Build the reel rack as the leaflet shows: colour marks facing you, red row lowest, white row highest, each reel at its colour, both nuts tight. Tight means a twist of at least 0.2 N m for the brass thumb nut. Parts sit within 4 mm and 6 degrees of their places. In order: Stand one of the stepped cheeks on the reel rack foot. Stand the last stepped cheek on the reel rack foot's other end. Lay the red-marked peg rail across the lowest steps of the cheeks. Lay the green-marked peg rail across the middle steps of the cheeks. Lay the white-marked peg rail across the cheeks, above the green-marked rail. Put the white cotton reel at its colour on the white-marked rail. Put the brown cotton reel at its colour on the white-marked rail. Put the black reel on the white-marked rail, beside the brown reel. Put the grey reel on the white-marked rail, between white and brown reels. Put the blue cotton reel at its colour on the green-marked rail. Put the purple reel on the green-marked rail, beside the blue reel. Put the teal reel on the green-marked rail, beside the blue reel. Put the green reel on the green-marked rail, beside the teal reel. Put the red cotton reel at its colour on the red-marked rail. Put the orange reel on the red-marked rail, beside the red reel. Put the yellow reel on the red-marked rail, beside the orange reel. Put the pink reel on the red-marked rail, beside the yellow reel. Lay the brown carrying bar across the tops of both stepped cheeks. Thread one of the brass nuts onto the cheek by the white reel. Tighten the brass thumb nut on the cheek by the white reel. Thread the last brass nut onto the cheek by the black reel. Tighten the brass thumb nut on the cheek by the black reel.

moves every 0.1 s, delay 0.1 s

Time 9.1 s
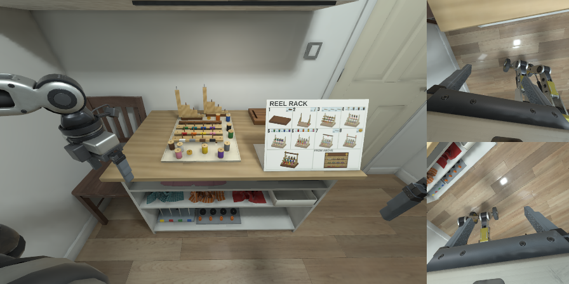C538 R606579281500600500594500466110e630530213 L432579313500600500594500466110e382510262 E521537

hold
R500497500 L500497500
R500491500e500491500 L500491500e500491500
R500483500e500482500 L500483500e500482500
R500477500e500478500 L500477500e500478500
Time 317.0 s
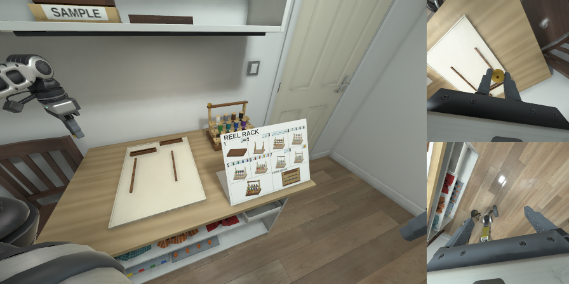C538 R610582273500600500591500458110e628532204 L379575352500600500412500548025e384529280 E526537

R501500499 L502499501 B500500459
B500500447
B500500438
L501500500 B500500432
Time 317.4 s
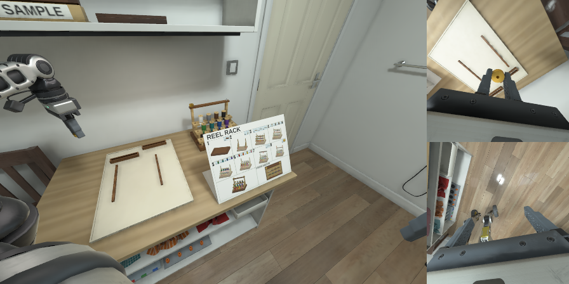C538 R610582272500600500591500458110e629532206 L380575352500600499412500548025e383529278 E526537

R500500499 B500500429
B500500428
L500500500 B500500430
B500500435
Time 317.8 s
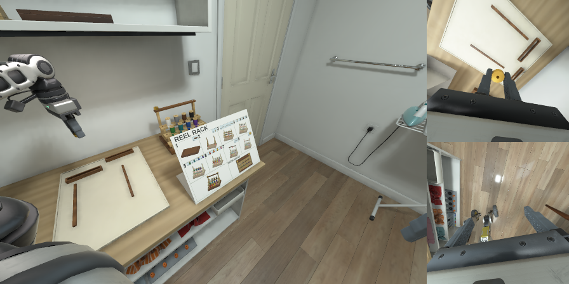C538 R610582272500600500591500458110e629532206 L380575352500600499412500548025e383529278 E526537

B500500443
B500500453
R500500501 B500500466
L499500499 B500500480
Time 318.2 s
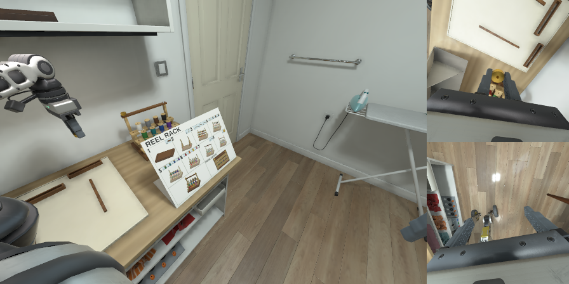C538 R610582272500600500591500458110e628532203 L380575352500600499412500548025e384529281 E526537

R499500501 B501500493
R499500501 L498500499 B506500500
B514500501
B523500500
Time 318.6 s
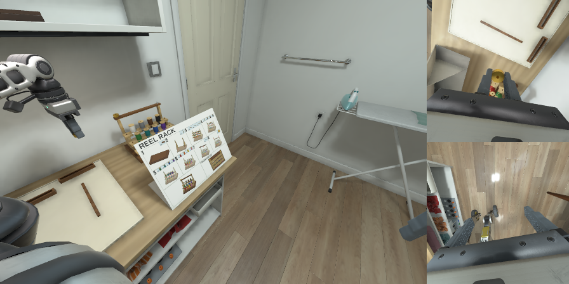C538 R610582273500600500591500458110e628532203 L379575352500600500412500548025e384529280 E526537

B532500500
B540500500
B547500500
B553500499
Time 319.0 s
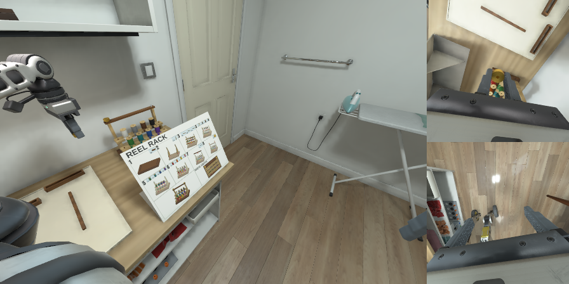C538 R610582273500600500591500458110e627532201 L379575352500600500412500548025e383529278 E526537

B558500500
B563500500
B566500500
B568500500
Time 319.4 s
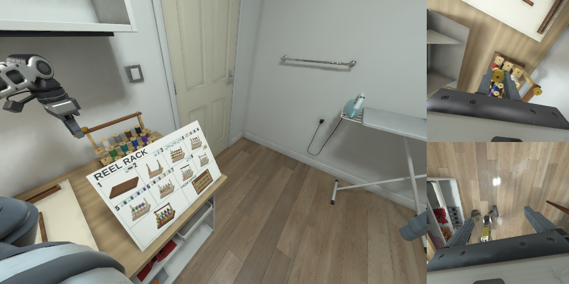C538 R610582273500600500591500458110e627532200 L379575352500600500412500548025e383529277 E526537

B569500500
B569500500
B567500500
B565500500
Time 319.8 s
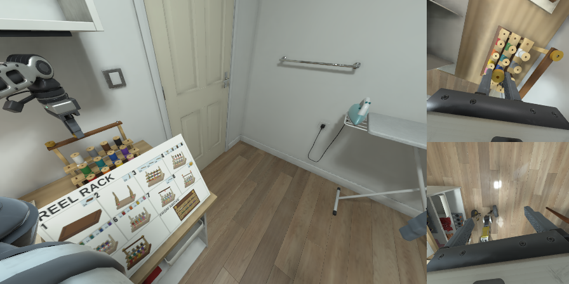C538 R610582273500600500591500458110e627532200 L379575352500600499412500548025e383529277 E526537

B561500500
B557500500
B551500500
B545500500
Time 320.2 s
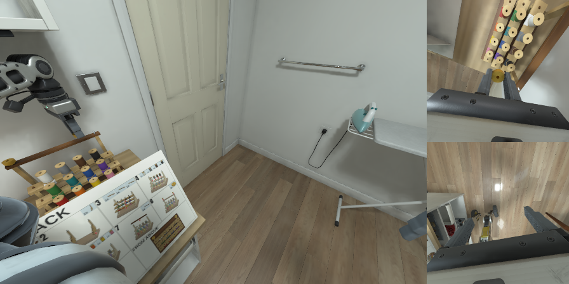C538 R610582273500600500591500458110e627532200 L379575352500600499412500548025e383529278 E526537

B537500500
B530500500
B521500500
B512500500
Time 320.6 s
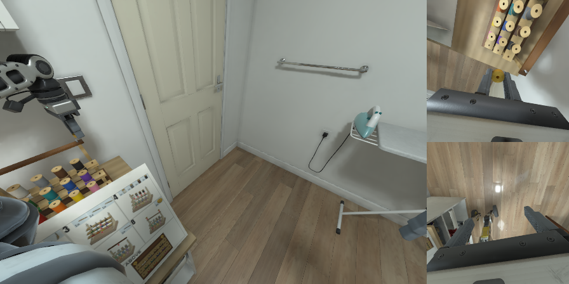C538 R610582273500600500591500458110e628532202 L379575352500600499412500548025e384529279 E526537

hold
hold
hold
hold
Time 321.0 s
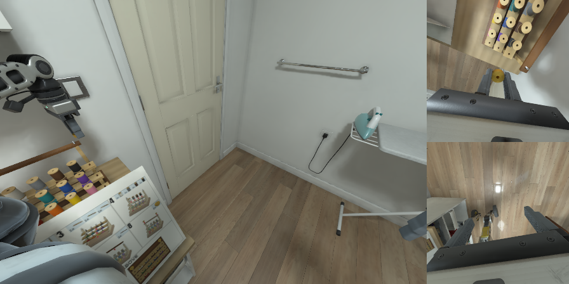C538 R610582273500600500591500458110e628532203 L379575352500600500412500548025e384529281 E526537

hold
hold
E501499
E511499
E536500
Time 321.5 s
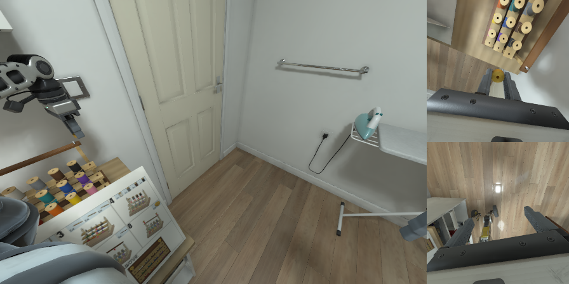C538 R610582272500600500591500458110e628532203 L380575352500600500412500548025e384529281 E526537

E569500
E601500
E624500
E634500
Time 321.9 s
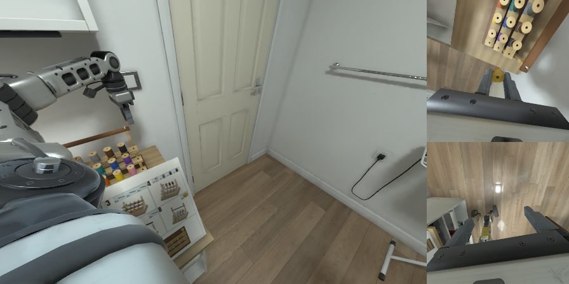C538 R619582229500600500569500427110e610532158 L435575389500600500437500577025e413529321 E548537

E628500
E608500
E576500
hold
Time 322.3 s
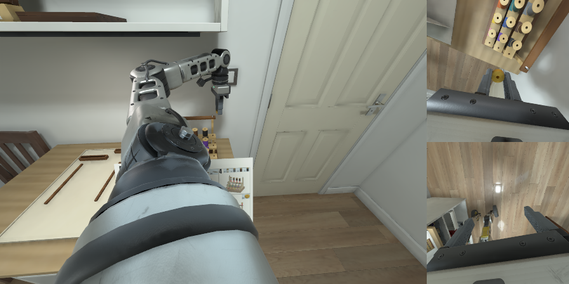C538 R608582177500600500529500404110e568532117 L514575402500600500478500597025e464529351 E574537

hold
hold
hold
hold
hold
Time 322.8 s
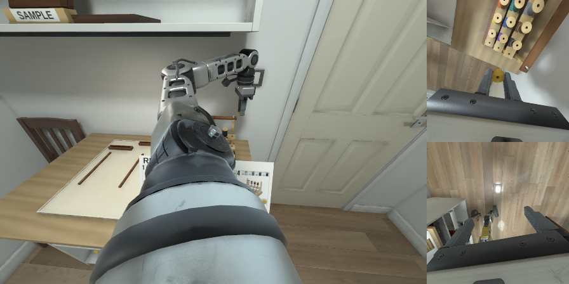C538 R603582167500600500519500402110e557532111 L531575400500600500487500599025e476529354 E580537

hold
L499494504500498500500
L497489510500495500500
L495495519500491500500
L494504528500487500500
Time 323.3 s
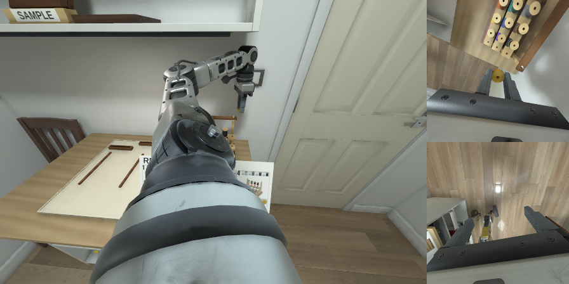C538 R603582167500600500519500402110e557532111 L530572403500600499482500598025e478530355 E580537

L493509533501485500500
L492510533501485500500
L493511527501487500500
L495512520501490500500
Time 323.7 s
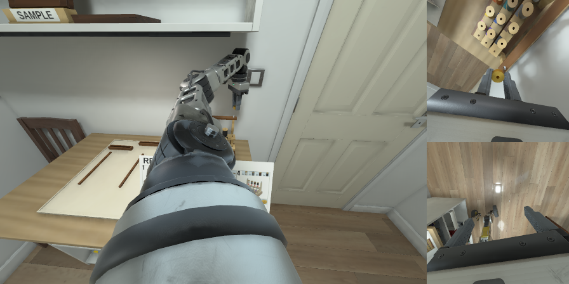C538 R603582167500600500519500402110e557532111 L526576416501600499461501592025e488536356 E580537

L497511511
L499509504
hold
L500501500
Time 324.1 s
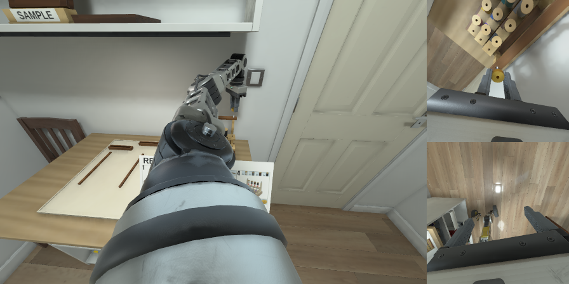C538 R603582167500600500519500402110e557532111 L525580420500600500455500589025e494538357 E580537

hold
hold
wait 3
L500505500500499501500
L501510500
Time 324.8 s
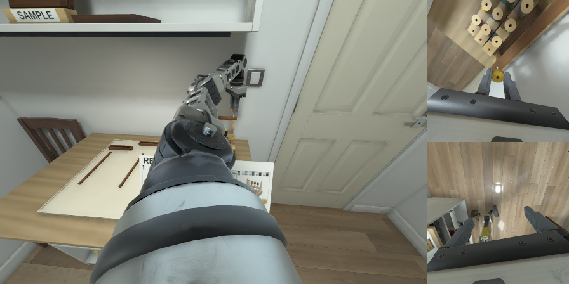C538 R603582167500600500519500402110e557532111 L525580420500600500455500590025e493538357 E580537

L502510500
L501506500
L500505500
L500506500
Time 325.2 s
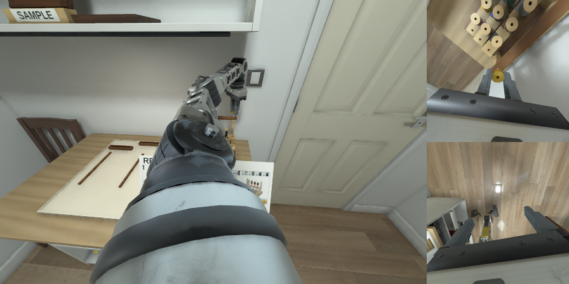C538 R603582167500600500519500402110e557532111 L526584420500600500455500589025e493539357 E580537

L500509500
L500510500
L500507500
hold
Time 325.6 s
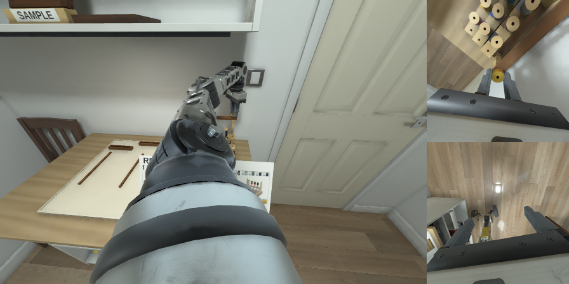C538 R603582167500600500519500402110e557532111 L526588420500600500455500589025e493540356 E580537

hold
hold
L500502500500523500500
L500502500500546500500
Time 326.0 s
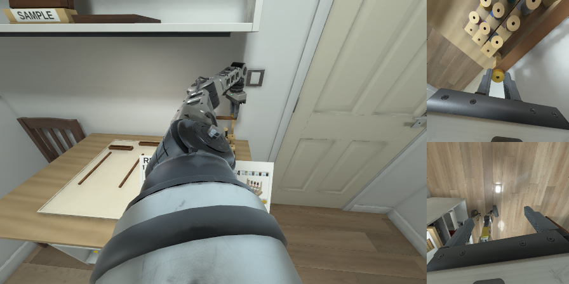C538 R603582167500600500519500402110e557532111 L526588420500600500458500591025e493540357 E580537

L500502500500554500500
L500502500500554501500
L500501500500555501500
L500501500500555500500
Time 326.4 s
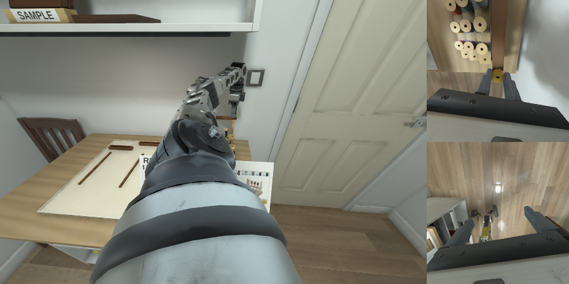C538 R603582167500600500519500402110e557532111 L526588420500600500536500593025e492540357 E580537

L500501500500555500500
L500501500500555500500
L501501500500555500500
L501501500500554501500
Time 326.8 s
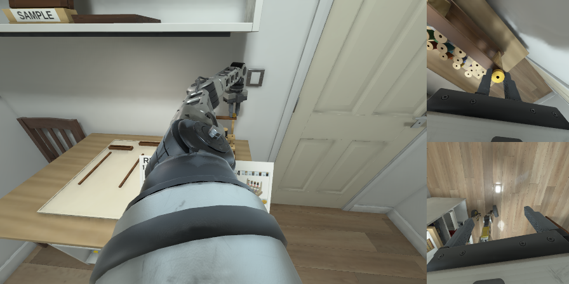C538 R603582167500600500519500402110e557532111 L526588420500600500596500527025e492540357 E580537

L500501500500554500500
L500501500500554500500
L500501500500554500500
L500501500500554500500
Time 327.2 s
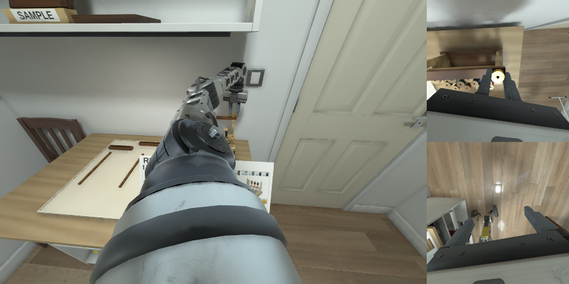C538 R603582167500600500519500402110e557532111 L526588420500600500586500448025e493540357 E580537

L500501500500555501500
L500501500500555501500
L500501500500554500500
L500501500500554500500e498496501
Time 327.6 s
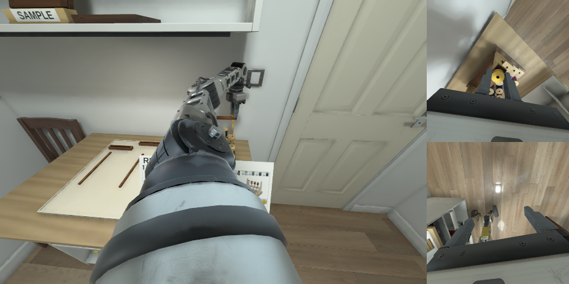C538 R603582167500600500519500402110e557532111 L526588420500600500530500405025e493540357 E580537

L500501500500554500500
L500501500500554500500
L500501500500554500500
L500500500500554500500
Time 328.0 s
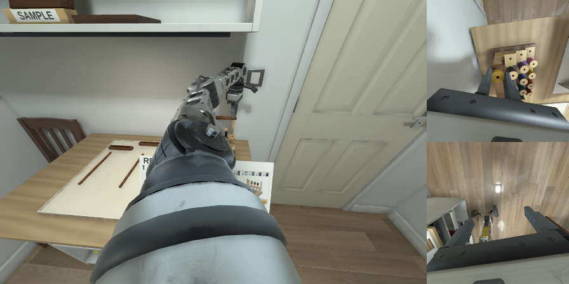C538 R603582167500600500519500402110e557532111 L526588420500600500451500413025e493539357 E580537

L500500500500554500500
L500500501500555500500
L500500501500555500500
L500500500501550500500
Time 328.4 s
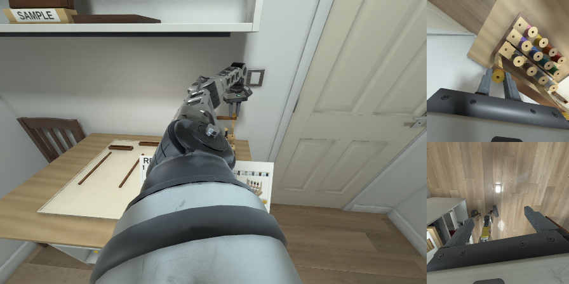C538 R603582167500600500519500402110e557532111 L526588420500600500401500486025e493540357 E580537

L500500500501531500500
L500500501500511500500
hold
L500500500
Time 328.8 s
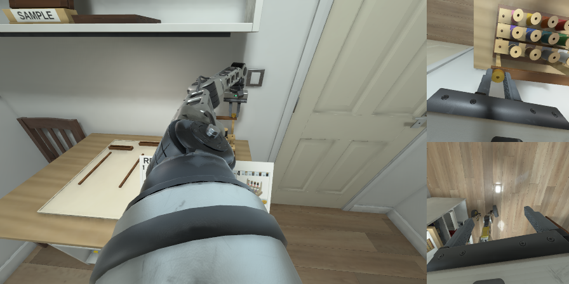C538 R603582167500600500519500402110e557532111 L526588420499600500401499514025e493540357 E580537

hold
hold
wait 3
L499500501
hold
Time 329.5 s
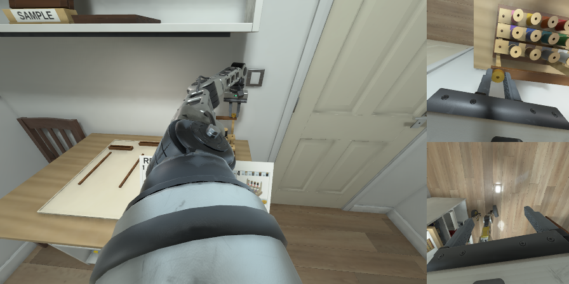C538 R603582167500600500519500402110e557532111 L526588420500600500401500514025e493539357 E580537

hold
hold
L500500500500478500511
L500500500500456500500
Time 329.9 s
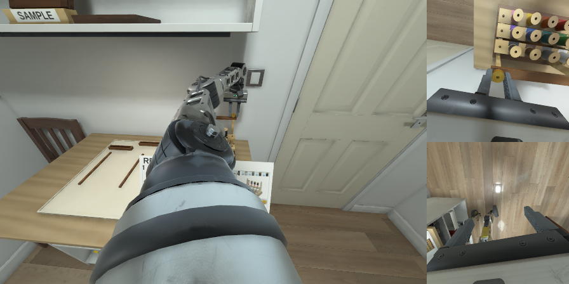C538 R603582167500600500519500402110e557532111 L525588421500600500400500510028e493540357 E580537

L500500500500448500500
L500500500500447500500
L500501499500447500500
L500501499500447500500
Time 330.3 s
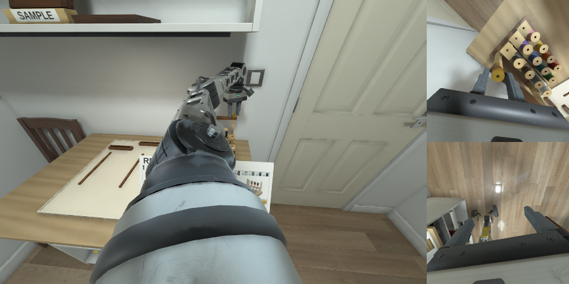C538 R603582167500600500519500402110e557532111 L525588421500600500417500445036e493540356 E580537

L500500500500447500500
L500500500500447500500
L500500500500447500500
L500499500500447500500
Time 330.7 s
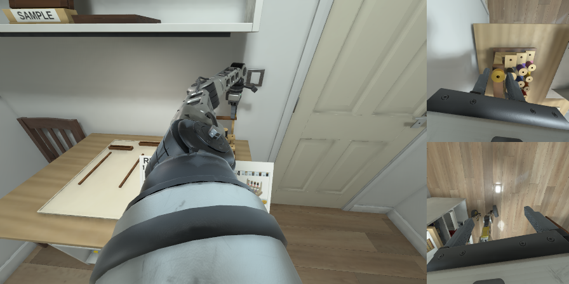C538 R603582167500600500519500402110e557532111 L525588420500600500482500402036e493540356 E580537

L500500500500447500500e499497501
L500500500500447500500
L500500500500447500500
L500501500500447500500
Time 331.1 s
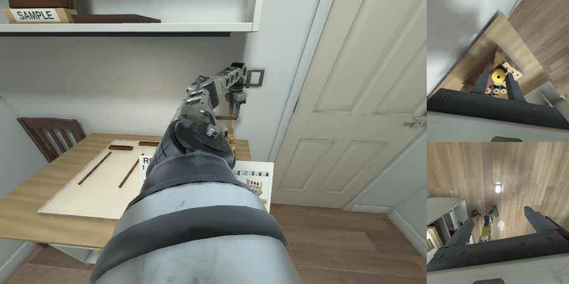C538 R603582167500600500519500402110e557532111 L525588421500600500566500425036e493539357 E580537

L500500500500446500500
L500500500500447500500
L500500500500447500500
L500500500500447500500
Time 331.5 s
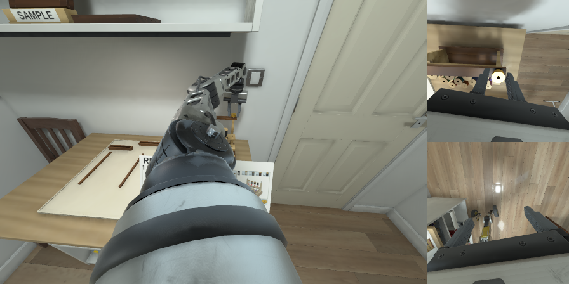C538 R603582167500600500519500402110e557532111 L525588421499600500599501485036e493540357 E580537

L500500500500447500500
L500500500500447500500
L500500500501447500500
L500500500501447500500
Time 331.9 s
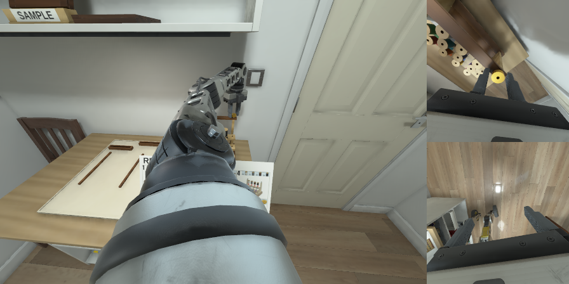C538 R603582167500600500519500402110e557532111 L525588420499600500579501561036e494540356 E580537

L500500500500447499500
L500500500500447499500
L500500500500447500500
L500500500500447500500
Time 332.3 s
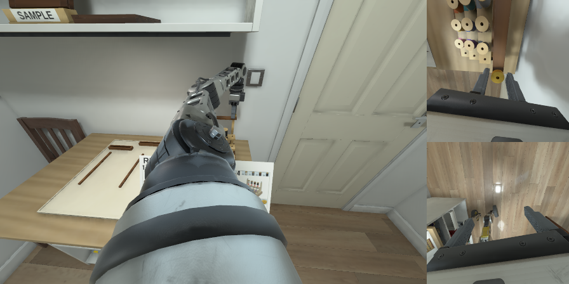C538 R603582167500600500519500402110e557532111 L525588420500600500501500600036e493541356 E580537

L500500500500447500500e499497501
L500500500500450500500
L500499500500469500500
L500500500500489500500
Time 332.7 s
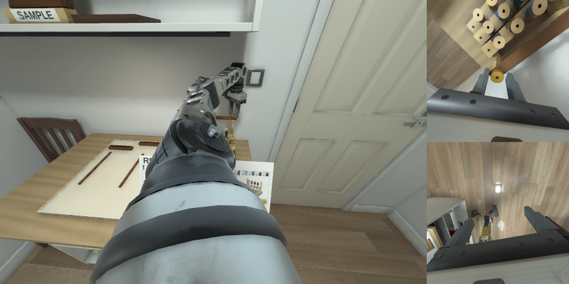C538 R603582167500600500519500402110e557532111 L525588420500600500438500578036e493540356 E580537

hold
hold
L500500500500523500464
L500500500500545500500
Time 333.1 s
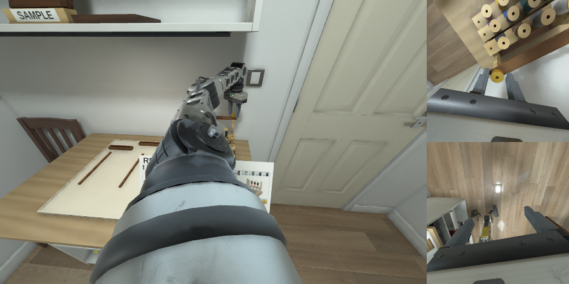C538 R603582167500600500519500402110e557532111 L525588420500600500430500572036e493540356 E580537

L500500500500553500500
L500500500500553500500
L500500500500553500500
L500500500500553500500
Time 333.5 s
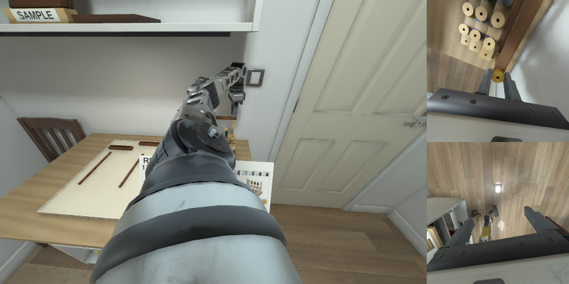C538 R603582167500600500519500402110e557532111 L526588420500600500496500600026e493540356 E580537

L499500500500553500500
L499500500500553500500
L500500500500553501500
L500500500500553501500
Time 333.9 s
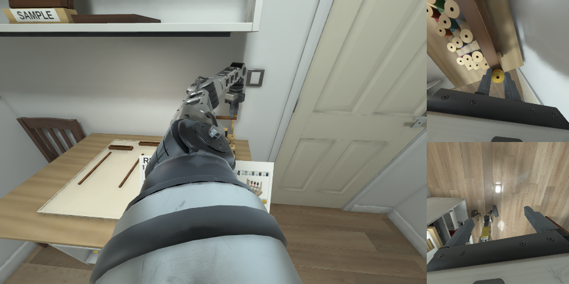C538 R603582167500600500519500402110e557532111 L525588420500600500576500565026e493540356 E580537

L499500500500553500500
L499500500500553500500
L500500500500553501500
L500500500500554501500
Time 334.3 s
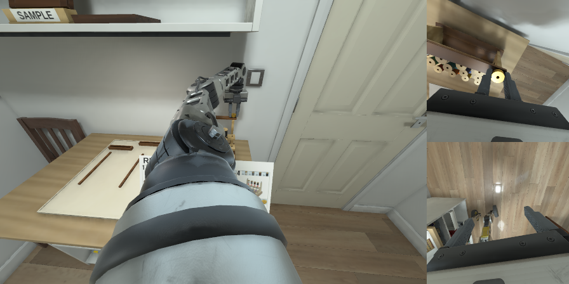C538 R603582167500600500519500402110e557532111 L525588420500600500600500491026e493540356 E580537

L499500500500554501500
L499500500500553500500
L499500500500553500500
L499500500501553501500
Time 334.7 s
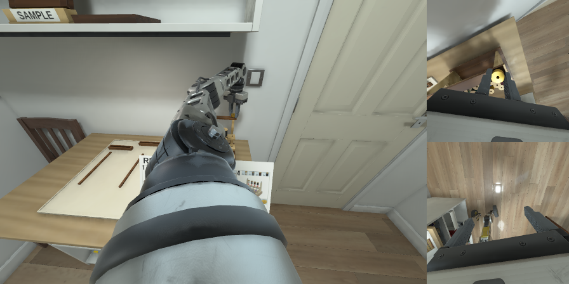C538 R603582167500600500519500402110e557532111 L525588420500600500570500428026e493540356 E580537

L500500500501553501500
L500500500500553500500
L500500500500553500500
L500500500500553500500e498497500
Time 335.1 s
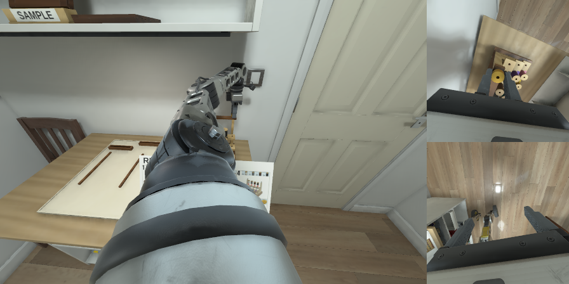C538 R603582167500600500519500402110e557532111 L525588420500600500487500401026e493540356 E580537

L500500500500553500500
L500500501500553500500
L500500500500553500500
L500500500500553500500
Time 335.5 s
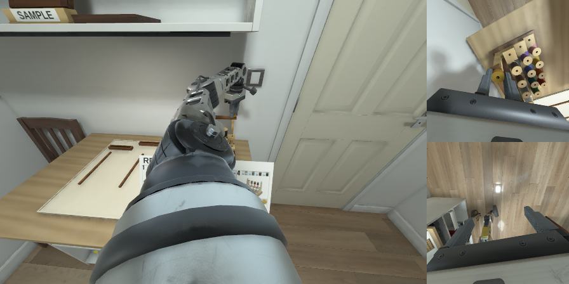C538 R603582167500600500519500402110e557532111 L525588421500600500420500440026e493539357 E580537

L500500500500554500500
L500500500500550500500
L500500500500531500500
L499500500500511500500
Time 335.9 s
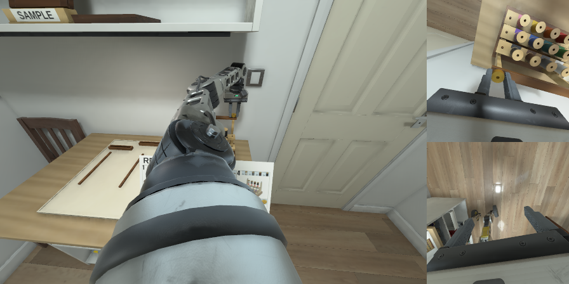C538 R603582167500600500519500402110e557532111 L525588420500600500401500510026e493539357 E580537

hold
hold
L500500500500477500510
L500500500500455500500
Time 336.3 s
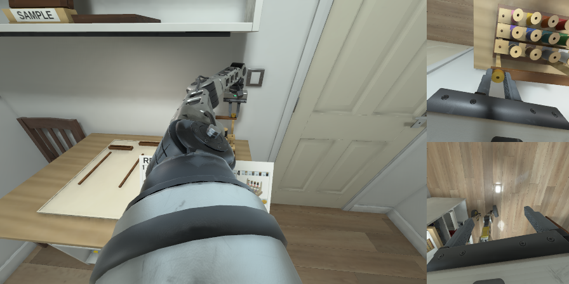C538 R603582167500600500519500402110e557532111 L525588420500600500401500514026e492539357 E580537

L500500500500448500500
L500500500500447500500
L501500500500447500500
L500500500500447500500
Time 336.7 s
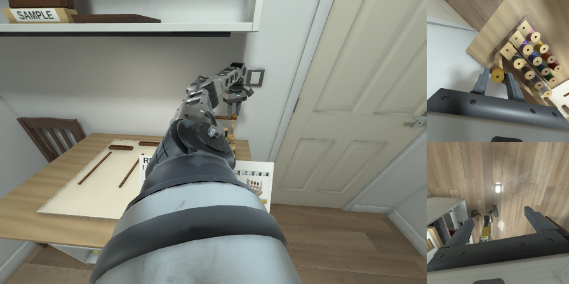C538 R603582167500600500519500402110e557532111 L525588421500600500417500445036e492540356 E580537

L500500500500447500500
L500500500500447500500
L500501499499447500500
L500500500499447500500e501497500
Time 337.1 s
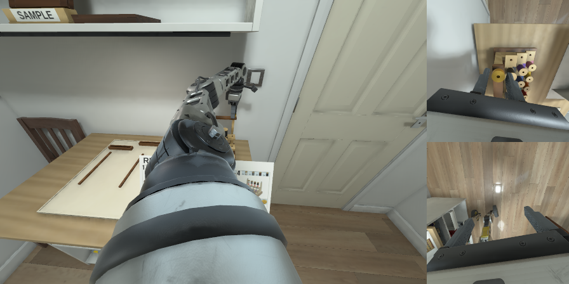C538 R603582167500600500519500402110e557532111 L525588421500600501492501400036e493540356 E580537

L500500500500447500500
L499499500500447500500
L500500500500447500500
L500501500500447500500
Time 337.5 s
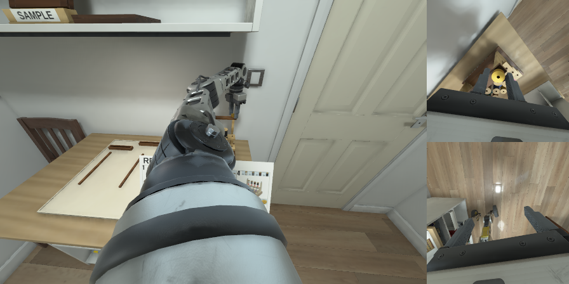C538 R603582167500600500519500402110e557532111 L525588421500600500558500419036e493539357 E580537

L500501500500447500500
L500499500500447500500
L500500500500447500500
L500500500500447500500
